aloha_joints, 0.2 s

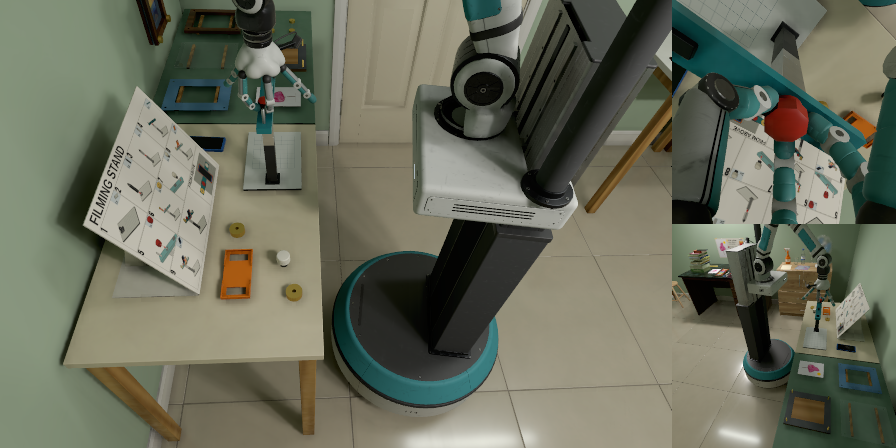R joints 10 17 118 0 46 -92, 510 -77 1027, 0 0 -100, 14 99 0, 26, tips 0 -20 145, 106 -34 135, 14 18 146, -11 16 146, -105 -34 136. Torso joints 739. Base. Camera 281 753 1647, 3 -62 -78, -99 -11 5
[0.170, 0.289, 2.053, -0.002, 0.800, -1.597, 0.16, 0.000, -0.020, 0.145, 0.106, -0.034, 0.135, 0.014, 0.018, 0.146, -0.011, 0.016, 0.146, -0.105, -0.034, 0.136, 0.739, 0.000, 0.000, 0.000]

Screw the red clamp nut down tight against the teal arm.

[0.171, 0.281, 2.060, -0.002, 0.793, -1.136, 0.07, 0.000, 0.002, 0.131, 0.101, -0.033, 0.139, -0.001, 0.000, 0.133, 0.001, -0.002, 0.134, -0.101, -0.033, 0.139, 0.739, 0.000, 0.000, 0.000]
